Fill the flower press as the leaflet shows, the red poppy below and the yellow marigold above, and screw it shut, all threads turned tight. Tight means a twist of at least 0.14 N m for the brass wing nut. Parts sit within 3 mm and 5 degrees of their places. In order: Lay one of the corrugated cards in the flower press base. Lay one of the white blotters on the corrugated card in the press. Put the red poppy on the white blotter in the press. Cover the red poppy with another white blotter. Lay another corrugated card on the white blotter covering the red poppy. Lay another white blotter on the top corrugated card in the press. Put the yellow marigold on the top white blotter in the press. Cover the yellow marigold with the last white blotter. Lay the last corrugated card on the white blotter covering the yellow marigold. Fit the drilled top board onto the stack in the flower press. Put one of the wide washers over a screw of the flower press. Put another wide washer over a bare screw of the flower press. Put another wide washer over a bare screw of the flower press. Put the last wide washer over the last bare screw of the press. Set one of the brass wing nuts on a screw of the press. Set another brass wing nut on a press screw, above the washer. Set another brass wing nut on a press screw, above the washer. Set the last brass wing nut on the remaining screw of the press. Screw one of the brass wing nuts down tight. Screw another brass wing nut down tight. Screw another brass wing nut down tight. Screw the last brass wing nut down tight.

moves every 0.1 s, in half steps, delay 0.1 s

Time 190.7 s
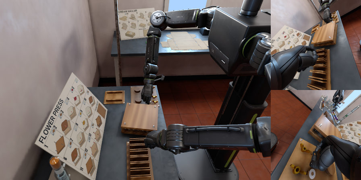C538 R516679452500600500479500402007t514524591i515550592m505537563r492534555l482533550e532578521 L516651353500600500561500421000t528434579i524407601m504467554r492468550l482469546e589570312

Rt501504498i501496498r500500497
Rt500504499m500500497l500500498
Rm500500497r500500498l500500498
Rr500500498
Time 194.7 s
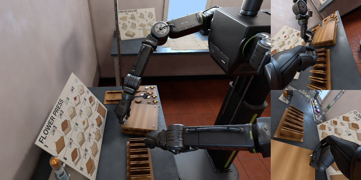C538 R483663400500600500447500415007t515525591i515551591m505538554r491535548l482534544e528579473 L516651353500600500561500421000t528434579i524407601m504467554r492468550l482469546e589570312

R504500502
R504504502
R503510500e505526503
R503514500
R503516500
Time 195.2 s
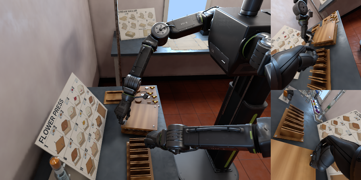C538 R483664399500600500447500415007t515525591i515551591m505538554r491535548l482534544e528580473 L516651353500600500561500421000t528434579i524407601m504467554r492468550l482469546e589570312

R503518500
hold
hold
hold
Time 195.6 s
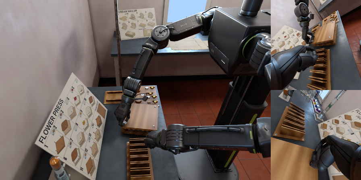C538 R482667399500600500447500415007t515525590i515551591m505538554r491535548l482534544e529584473 L516651353500600500561500421000t528434579i524407601m504467554r492468550l482469546e589570312

hold
hold
R503502503e504518504
R503504503t500503499i500497499e505524503
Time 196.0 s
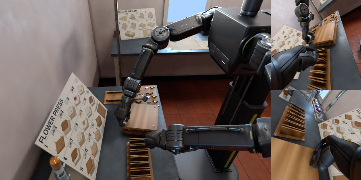C538 R482667399500600500447500415007t515525590i515551592m505538554r491535548l482534544e529585473 L516651353500600500561500421000t528434579i524407601m504467554r492468550l482469546e589570312

Rt500501500i500499500e505524506
R503502503t500499500i500501500
Rt500498500i500502500
Rt500497500i500503500
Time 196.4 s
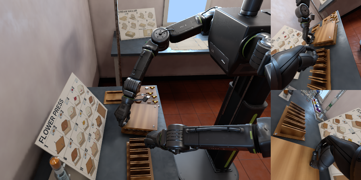C538 R482668399500600500447500415007t515525590i515551592m505538554r491535548l482534544e529587474 L516651353500600500561500421000t528434579i524407601m504467554r492468550l482469546e589570312

Rt499494500i499507500m500499503r500499502l500499502
Ri499507500m500500505r500498503l501498503
Ri499506500m500500505r500499505l500499504
Rm500500505
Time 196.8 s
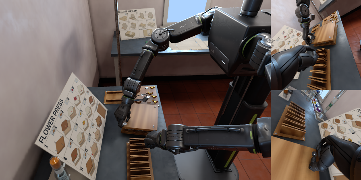C538 R482668399500600500447500415016t514519590i514558592m505537558r492534551l482533546e529588474 L516651353500600500561500421000t528434579i524407601m504467554r492468550l482469546e589570312

Rr500500503l500500502
hold
Rr500500502l500500501
R504496502m500500501l500500501
R504482502
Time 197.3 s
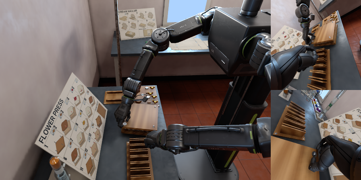C538 R482668399500600500447500415018t514518590i514560592m505537562r492534555l482533549e529588474 L516651353500600500561500421000t528434579i524407601m504467554r492468550l482469546e589570312

R504466502e493486514
R503456503e490480516
R503456503e492478515
R503468503
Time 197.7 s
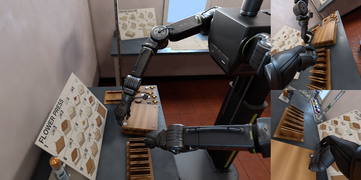C538 R482664399500600500447500415018t514518590i514560592m505537563r492534555l482533550e528586476 L516651353500600500561500421000t528434579i524407601m504467554r492468550l482469546e589570312

R503480503
hold
hold
hold
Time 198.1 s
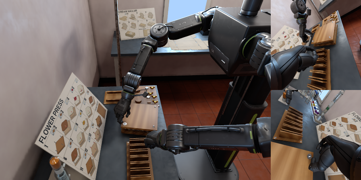C538 R482661399500600500447500415018t514518590i514560592m505537563r492534555l482533550e528583477 L516651353500600500561500421000t528434579i524407601m504467554r492468550l482469546e589570312

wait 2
R504492502
R504486504
R505478509
R510476518
R518482532500498500500
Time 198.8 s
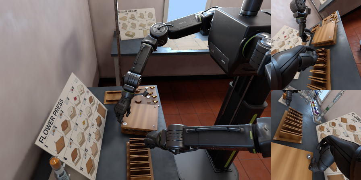C538 R483659399500600500447500415018t514518590i514560592m505537563r492534555l482533550e527582478 L516651353500600500561500421000t528434579i524407601m504467554r492468550l482469546e589570312

R528490553500496500500
R541494576500492500500e492490587
R551498597500486500500
R562500621500480500500 L503498503
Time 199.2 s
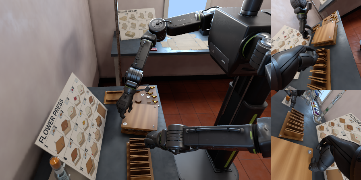C538 R486657406500600500448500414018t514518590i514560592m505537563r492534555l482533550e526578486 L516651353500600500561500421000t528434579i524407601m504467554r492468550l482469546e589570312

R571500638499476499500
R577500648499472499500e523470640
R581502652500472497500
R581504652501470499500e542470629
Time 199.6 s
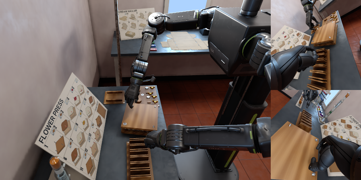C538 R495657426499600500458499409018t514518590i514560592m505537563r492534555l482533550e527576508 L516651353500600500561500421000t528434579i524407601m504467554r492468550l482469546e589570312

R580506648501472499500e555484628
R572516636500476497500e562504619
R565526619500480497500e565518603
R552544598500486497500
